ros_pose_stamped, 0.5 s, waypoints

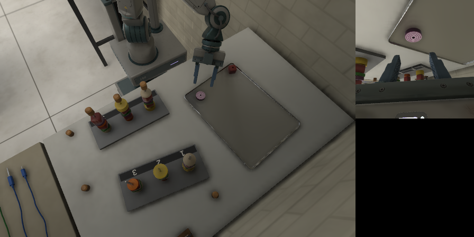R 483 87 84, 43 -43 -79, 70 72 0, 54. Base. Camera 804 -213 712, -35 20 -92, 51 86 -1
pose: {position: {x: 0.4833, y: 0.0872, z: 0.0844}, orientation: {x: 0.356, y: 0.877, z: -0.122, w: 0.297}}
gripper: {position: 0.0541}
base: {forward: 0.0000, left: 0.0000, turn_left: 0.000}

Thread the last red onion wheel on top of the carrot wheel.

pose: {position: {x: 0.4970, y: 0.0741, z: 0.0214}, orientation: {x: 0.356, y: 0.878, z: -0.122, w: 0.295}}
